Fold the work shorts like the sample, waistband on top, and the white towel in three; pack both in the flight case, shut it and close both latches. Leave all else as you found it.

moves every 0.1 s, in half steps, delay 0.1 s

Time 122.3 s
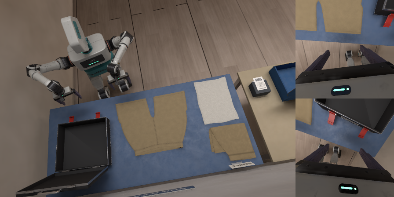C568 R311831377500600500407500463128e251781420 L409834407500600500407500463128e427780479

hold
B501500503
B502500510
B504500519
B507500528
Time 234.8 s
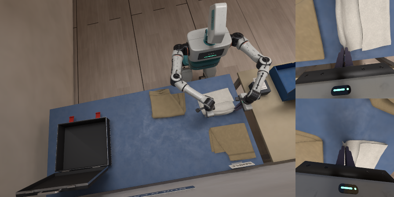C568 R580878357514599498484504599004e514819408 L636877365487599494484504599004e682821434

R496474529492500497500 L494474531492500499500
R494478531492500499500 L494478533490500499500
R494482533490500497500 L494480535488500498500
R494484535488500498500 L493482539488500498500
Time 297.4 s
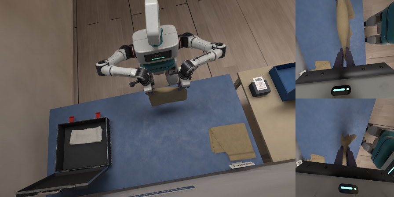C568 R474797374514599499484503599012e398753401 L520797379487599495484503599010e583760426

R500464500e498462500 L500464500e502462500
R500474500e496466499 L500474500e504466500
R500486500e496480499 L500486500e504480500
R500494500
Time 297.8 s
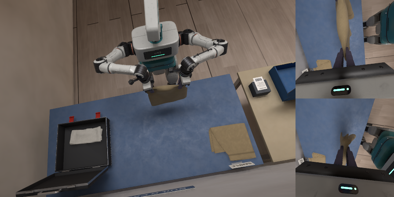C568 R474791374514599499484503599012e397746401 L520791379487599495484503599010e584753425

hold
hold
hold
hold
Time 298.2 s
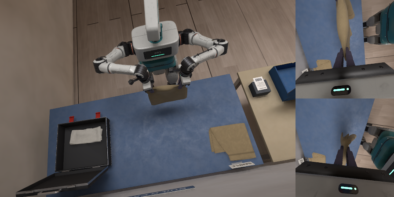C568 R474791374514599499484503599012e397746401 L520791379487599495484503599010e584753425

hold
hold
hold
hold
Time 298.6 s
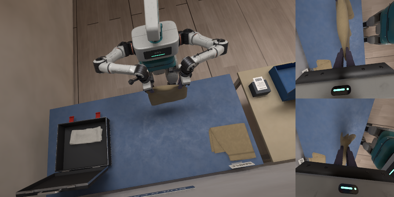C568 R474791374514599499484503599012e397746401 L520791379487599495484503599010e584753425

hold
hold
hold
hold
hold
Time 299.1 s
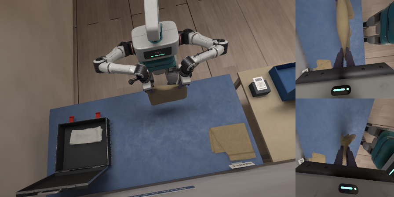C568 R474791374514599499484503599012e397746401 L520791379487599495484503599010e584753425

hold
hold
hold
hold
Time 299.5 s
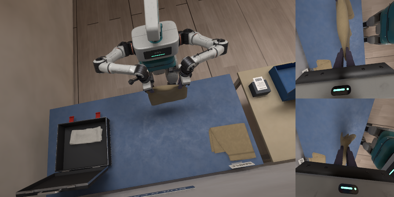C568 R474791374514599499484503599012e397746401 L520791379487599495484503599010e584753425

hold
hold
hold
B500500504
B500500510
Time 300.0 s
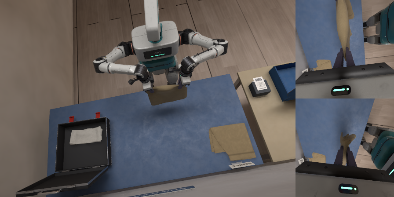C568 R475791374514599499483503599012e398746401 L521791379487599495483503599010e584753426

B499500516
B499500522
B499500529
B498500536
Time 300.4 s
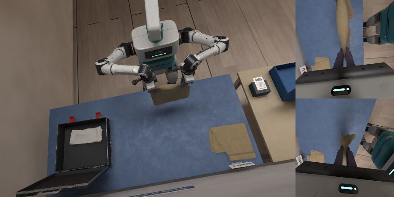C568 R482791374514599500477503597012e403746396 L527791382487599494477503597010e588753433

L502500502 B498500542
R502498502 B498500547
B498500552
B497500557
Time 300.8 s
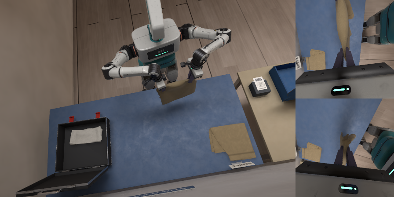C568 R500791377514599503461503592012e417746387 L543791393488599492461503592010e594753451

B497500562
L502498502 B497500566
B497500570
B497499574
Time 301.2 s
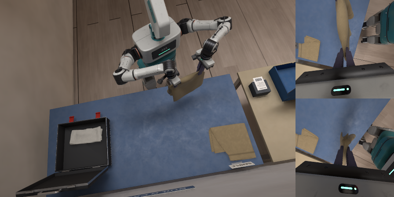C568 R518791384513599505445503583012e437746377 L559791407490599490445503583010e598753476

B497499576
R500500502500498498500 B496500578
B496500580
R500498502 B497500582
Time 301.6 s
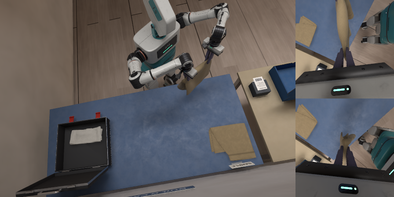C568 R540791398512599508426503567012e463746371 L574791430493599488426503567010e595753506

B497500582
B496500582
B496499582
B496499581
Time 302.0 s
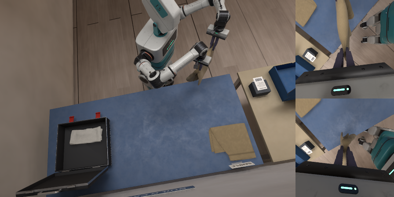C568 R562791421509599511410503543012e492746372 L584791461497599486410503544009e585753536

B497500579
B497500577
B497500575
B497500572
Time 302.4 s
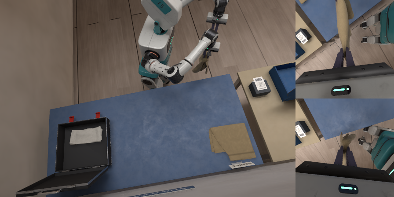C568 R573791441506599513403503523012e518746380 L586791485500599486403503524009e568753562

B497500569
B497500564
B497500560
R500498498 B497500555
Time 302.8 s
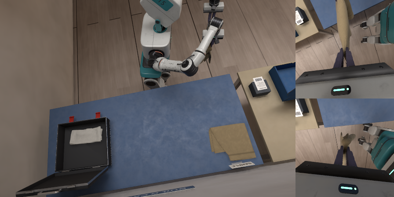C568 R579791462504599514400503503012e537746391 L583791508503599486400503504009e550753579

B498500550
L500500498 B498500544
R500500498 B498500539
B499500533
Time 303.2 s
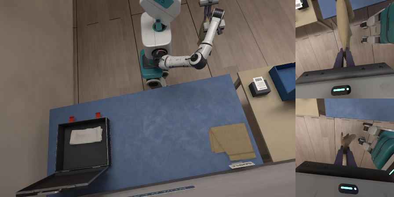C568 R580791476502599514401503489012e549746401 L578791523504599486401503490009e536753589

R500498498500502500500 B499499526
B499500519
R500500498 B499500513
L500498498 B500500507
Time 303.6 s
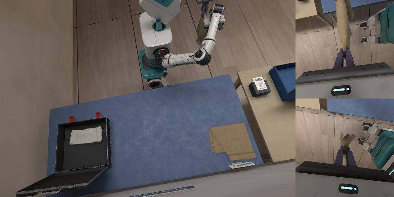C568 R580791483501599514402503483012e554746406 L575791530505599487402503483009e529753593

B498500502
B493500500
R498498498 B486500500
B479500500
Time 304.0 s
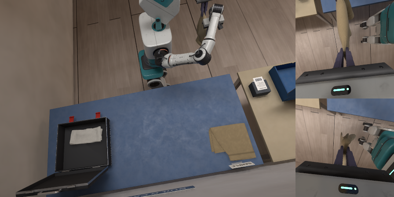C568 R578791483501599514402503483012e551746406 L573791529505599487402503483009e525753592

B472500500
B466500500
B460500500
B455500500
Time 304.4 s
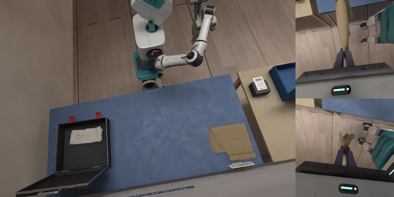C568 R563791480501599514402503483012e537746403 L558791527505599487402503483009e511753590

B450500500
B445500500
B440500500
B437500500
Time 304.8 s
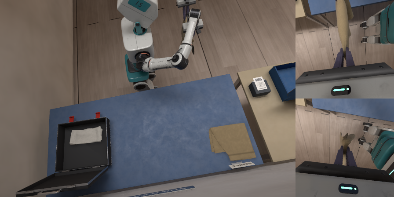C568 R539791476501599514402503483012e513746399 L534791523505599487402503483009e487753586

B435500500
B433500500
B431500500
B430500500
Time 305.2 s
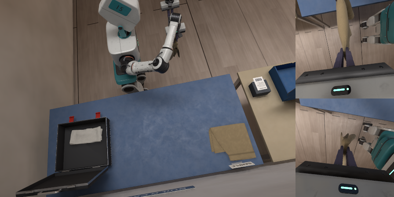C568 R509791472501599514402503483012e483746394 L504791518505599487402503483009e457753581

B429500500
B430500500
B431500500
B433500500
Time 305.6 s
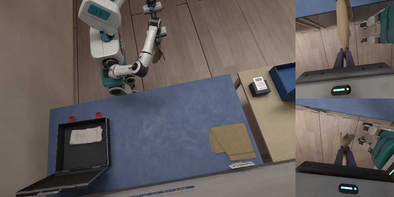C568 R474791466501599514402503483012e452746389 L469791512505599487402503483009e426753576

B436500500
B439500500
B442500500
B446500501
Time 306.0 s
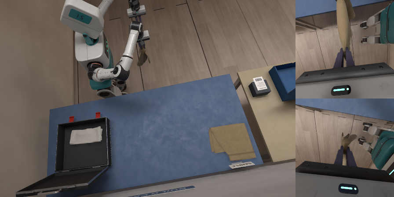C568 R451791462501599514402504483012e425746385 L446791508505599487402503483009e399753571

B452500501
B457500500
L502502502500500500500 B463500499
B469500500
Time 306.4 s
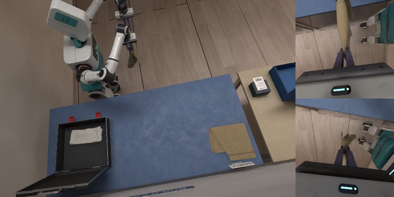C568 R431791459501599515402504483012e405746382 L426791505506599487402503483009e379753568

L502500500 B475500500
B481500500
B488500500
hold
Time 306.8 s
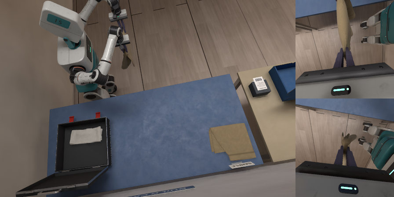C568 R422791457501599515402504483012e397746380 L417791504506599487402503483009e370753567

B500500497
B501500492
B500500485
B499500478
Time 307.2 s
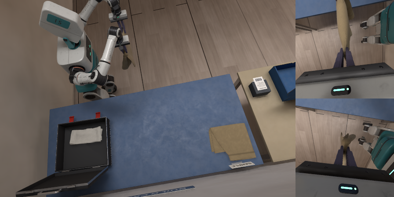C568 R423791455501599514401503485012e395746378 L419791501505599487401503485009e373753566

B499500471
R500498498 B500500466
B500500460
B500500454
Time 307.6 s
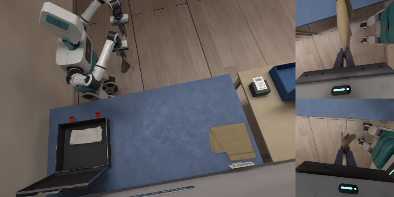C568 R421791444503599514400503496012e385746370 L422791490504599486400503496009e384753559

L500498498 B500500449
B500500444
R500500498 B500500439
B500500435
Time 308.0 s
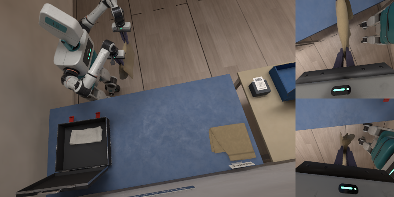C568 R416791425505599514401503513012e368746359 L426791471501599486401503513009e399753545

B500500431
B500500428
B500500425
L498500498 B500500422
